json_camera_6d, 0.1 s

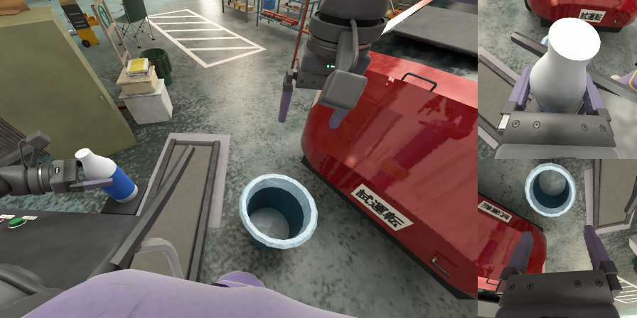R 107 -66 267, 0 61 79, -98 -14 11, 68. L -336 32 440, 79 -9 61, 50 68 -54, 62. Head 10 52. Camera 1524, 0 -61 -79
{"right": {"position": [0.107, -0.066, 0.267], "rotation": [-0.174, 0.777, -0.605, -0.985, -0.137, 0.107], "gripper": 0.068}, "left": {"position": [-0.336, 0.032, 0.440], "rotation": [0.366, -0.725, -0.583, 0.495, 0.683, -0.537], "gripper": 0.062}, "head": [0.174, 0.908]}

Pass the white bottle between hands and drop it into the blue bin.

{"right": {"position": [0.112, -0.065, 0.273], "rotation": [-0.243, 0.781, -0.576, -0.969, -0.217, 0.114], "gripper": 0.068}, "left": {"position": [-0.336, 0.016, 0.430], "rotation": [0.367, -0.725, -0.583, 0.496, 0.683, -0.537], "gripper": 0.053}, "head": [0.174, 0.908]}
